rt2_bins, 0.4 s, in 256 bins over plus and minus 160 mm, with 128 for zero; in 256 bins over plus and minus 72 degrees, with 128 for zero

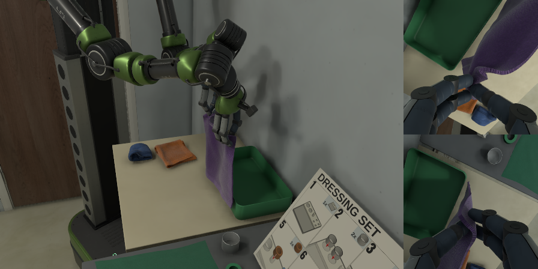R 687 9 1093, 0 0 -100, 8 -100 0, 0, tips 0 -5 146, 12 5 147, -12 5 147. L 532 94 1094, 0 0 -100, 8 -100 0, 0, tips 0 8 145, 12 -6 146, -12 -5 146. Base. Camera 1216 -578 1564, -63 59 -50, 67 74 2

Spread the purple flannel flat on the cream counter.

0 128 127 128 128 128 128 255 128 128 128 128 128 128 128 128 128 128 127 128 128 128 128 255 128 128 128 128 128 128 128 128 128 128 128 128
